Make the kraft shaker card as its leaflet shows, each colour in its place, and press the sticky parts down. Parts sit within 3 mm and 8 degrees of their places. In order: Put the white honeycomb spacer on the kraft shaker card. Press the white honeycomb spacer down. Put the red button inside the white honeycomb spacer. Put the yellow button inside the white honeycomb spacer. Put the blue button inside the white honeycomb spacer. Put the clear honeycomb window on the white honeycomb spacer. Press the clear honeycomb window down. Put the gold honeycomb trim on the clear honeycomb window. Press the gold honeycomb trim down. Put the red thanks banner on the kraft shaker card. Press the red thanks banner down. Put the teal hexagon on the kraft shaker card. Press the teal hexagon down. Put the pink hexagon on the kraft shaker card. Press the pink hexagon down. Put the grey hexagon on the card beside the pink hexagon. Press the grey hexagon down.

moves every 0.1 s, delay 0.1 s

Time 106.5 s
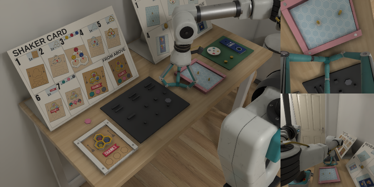C545 R538707466500600500485500401015t500487666i512507667m487507667e625623480

hold
Rt500505497
R500498498
hold
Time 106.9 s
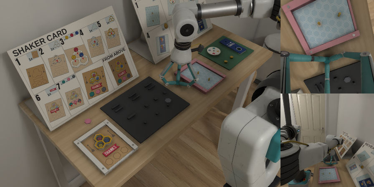C545 R538705466500600500485500401015t500487666i512507667m487507667e625623480

hold
hold
R500492499500499500500
R500484498502498502500e507493499
R499475497506497505500e511488497
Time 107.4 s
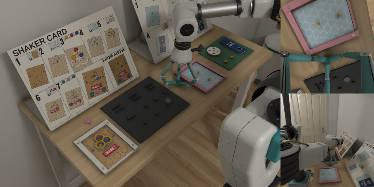C545 R538705466500600500486500401015t500487666i512507667m487507667e625622480

R498470494511495509500e519486496
R496470492515494512500
R494474489517494514500
R490476486518493516500
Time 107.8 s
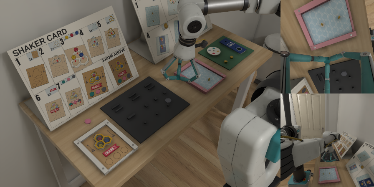C545 R537696466492599510490509401015t500487666i512507667m487507667e629618479

R486477482518492516500
R481479476518490516500
R475482470517488516500
R469487462515484515500e480495504
